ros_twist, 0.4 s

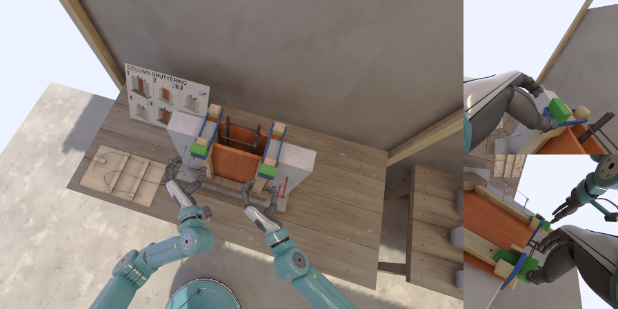R 621 -56 473, 98 6 -19, -5 100 6, 53, tips 15 12 125, 21 80 126, 4 80 126. L 617 169 485, 96 -4 -26, -5 -100 -5, 66, tips 15 -6 125, 21 -87 126, 4 -87 126. Base. Camera 423 -6 1203, 35 9 -93, 30 -95 2

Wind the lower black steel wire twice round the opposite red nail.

right_twist: {linear: {x: -0.061, y: 0.008, z: -0.069}, angular: {x: 0.72, y: 0.61, z: 0.45}}
right_gripper: {position: 0.025}
right_thumb: {thumb_x: 0.000, thumb_y: 0.027, thumb_z: 0.000}
right_index: {index_x: 0.000, index_y: -0.020, index_z: 0.000}
right_middle: {middle_x: 0.001, middle_y: -0.022, middle_z: -0.002}
left_twist: {linear: {x: -0.068, y: 0.017, z: 0.030}, angular: {x: 0.64, y: 0.68, z: -0.65}}
left_gripper: {position: 0.066}
left_thumb: {thumb_x: 0.000, thumb_y: 0.000, thumb_z: 0.000}
left_index: {index_x: 0.000, index_y: 0.000, index_z: 0.000}
left_middle: {middle_x: 0.000, middle_y: 0.000, middle_z: 0.000}
cmd_vel: {linear: {x: 0.000, y: 0.000}, angular: {z: 0.000}}
